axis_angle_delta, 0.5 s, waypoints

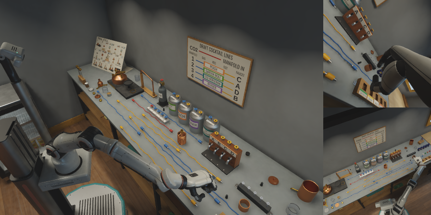R 826 -445 979, 41 -30 -86, 86 43 26, 18, tips 24 38 154, 25 95 156, 9 61 106, -14 57 94, -30 56 85. Base. Camera 519 -1012 2029, 13 78 -61, 98 -21 -6

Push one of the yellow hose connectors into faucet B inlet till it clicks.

position: 0.1 0.2 -0.1; rotation: -0.41 0.86 -0.30 0.5; gripper: 1.8; thumb: 0.0 0.1 0.0; index: 0.0 0.0 0.0; middle: 0.0 0.0 0.0; ring: 0.0 0.0 -0.1; little: 0.1 0.0 0.0
base: 7.6 9.0 -0.1
